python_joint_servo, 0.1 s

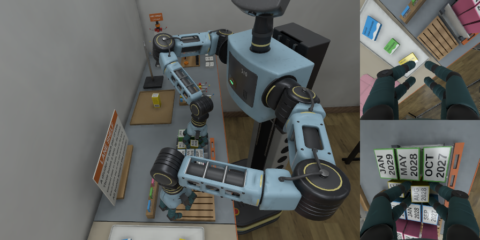R joints 102 7 -114 118 -99 72 132, 328 11 910, 18 -7 -98, -92 35 -19, 31, tips 19 -23 130, 19 24 131, -19 24 131, -19 -23 131. L joints 101 63 -99 101 -85 90 -119, 479 308 1017, 0 0 -100, -92 -40 0, 17, tips 19 16 131, 19 -16 131, -19 -17 131, -19 16 131. Torso joints 724. Base. Camera 490 596 1656, -14 -70 -70, -95 30 -12
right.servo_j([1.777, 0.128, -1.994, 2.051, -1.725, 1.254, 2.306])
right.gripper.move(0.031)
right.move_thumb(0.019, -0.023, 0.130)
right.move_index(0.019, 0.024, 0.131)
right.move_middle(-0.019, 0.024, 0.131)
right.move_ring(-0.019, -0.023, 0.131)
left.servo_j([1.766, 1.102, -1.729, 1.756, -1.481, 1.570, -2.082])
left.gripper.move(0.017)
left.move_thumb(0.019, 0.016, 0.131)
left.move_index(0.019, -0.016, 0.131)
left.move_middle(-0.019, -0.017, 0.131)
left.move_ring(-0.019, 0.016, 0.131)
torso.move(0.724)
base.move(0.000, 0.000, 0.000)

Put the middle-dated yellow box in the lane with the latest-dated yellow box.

right.servo_j([1.764, 0.120, -2.008, 2.043, -1.743, 1.244, 2.312])
right.gripper.move(0.016)
right.move_thumb(0.019, -0.016, 0.129)
right.move_index(0.019, 0.013, 0.128)
right.move_middle(-0.019, 0.011, 0.127)
right.move_ring(-0.019, -0.011, 0.127)
left.move_index(0.019, -0.017, 0.131)
left.move_middle(-0.019, -0.016, 0.131)
